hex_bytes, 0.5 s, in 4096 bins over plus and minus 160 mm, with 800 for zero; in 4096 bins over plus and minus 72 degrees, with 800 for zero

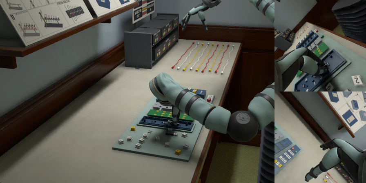R 243 334 1575, 0 100 0, -96 0 30, 81, tips 13 -10 103, 18 89 104, 3 90 105. L 131 601 1209, 7 100 -2, -33 0 -94, 0, tips 13 -29 105, 13 -48 106, 5 -37 59. Base. Camera 1429, -1 37 93, 100 2 0

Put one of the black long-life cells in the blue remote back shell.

8008008008008008000008008008008008008008008008008287FE812800800800FE17FF8077FD7F87DD809800800800800800800
